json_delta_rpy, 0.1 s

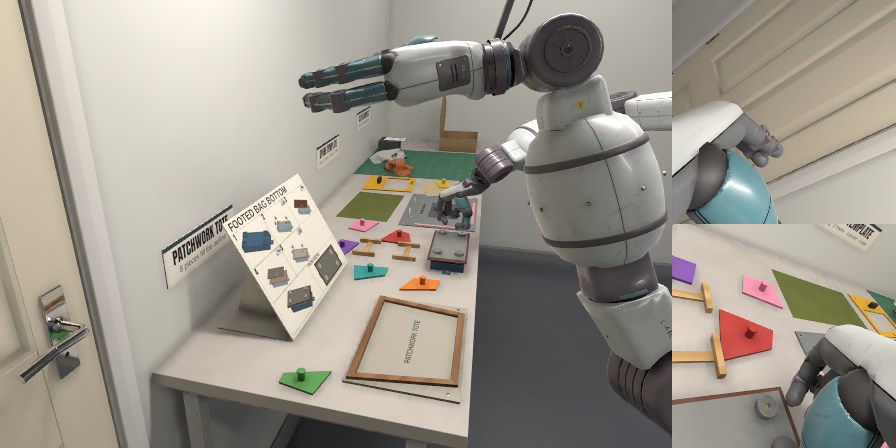R 718 -442 71, 0 0 -100, 75 -66 0, 19, tips 24 31 133, 26 86 135, 9 54 93. L 839 366 589, 89 -45 -9, -43 -88 19, 119, tips 21 14 152, 30 -130 154, 6 -130 154. Base. Camera 672 1017 636, 26 -89 -36, -96 -28 -1

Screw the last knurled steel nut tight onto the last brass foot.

{"right": {"position": {"x": 7.3, "y": 0.4, "z": -0.2}, "rotation": {"roll": 0.1, "pitch": -0.1, "yaw": 3.8}}}
